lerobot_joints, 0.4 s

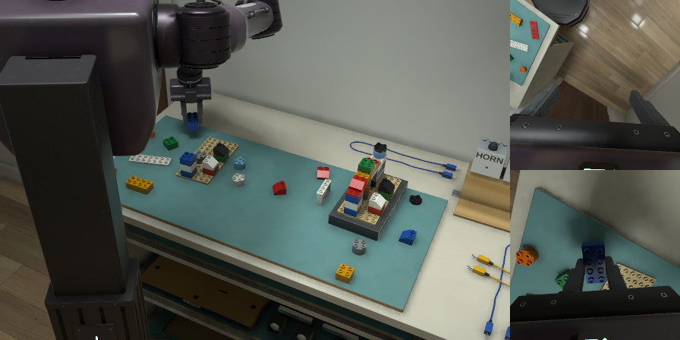R joints 75 27 -102 68 -68 -6 -51, 543 -166 68, 1 0 -100, 5 -100 0, 30. L joints -12 138 20 106 -76 45 126, 433 354 455, 0 0 -100, 0 100 0, 110. Torso joints 835. Base. Camera -922 -262 991, 80 -5 -60, -5 -100 1
{"right_j1.pos": 75.3, "right_j2.pos": 26.7, "right_j3.pos": -101.7, "right_j4.pos": 68.1, "right_j5.pos": -67.6, "right_j6.pos": -5.9, "right_j7.pos": -51.1, "right_grip.pos": 28, "left_j1.pos": -11.6, "left_j2.pos": 138.0, "left_j3.pos": 19.8, "left_j4.pos": 106.4, "left_j5.pos": -75.6, "left_j6.pos": 45.0, "left_j7.pos": 126.2, "left_grip.pos": 100, "t1.pos": 834.9, "forward.pos": 0.0, "left.pos": 0.0, "turn_left.pos": 0.0}

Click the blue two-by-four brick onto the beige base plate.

{"right_j1.pos": 73.1, "right_j2.pos": 41.2, "right_j3.pos": -98.6, "right_j4.pos": 85.5, "right_j5.pos": -69.2, "right_j6.pos": -11.3, "right_j7.pos": -24.3, "right_grip.pos": 0, "left_j1.pos": -11.7, "left_j2.pos": 138.2, "left_j3.pos": 19.8, "left_j4.pos": 106.1, "left_j5.pos": -75.6, "left_j6.pos": 45.2, "left_j7.pos": 126.0, "left_grip.pos": 100, "t1.pos": 833.5, "forward.pos": -0.1, "left.pos": 0.0, "turn_left.pos": 0.0}
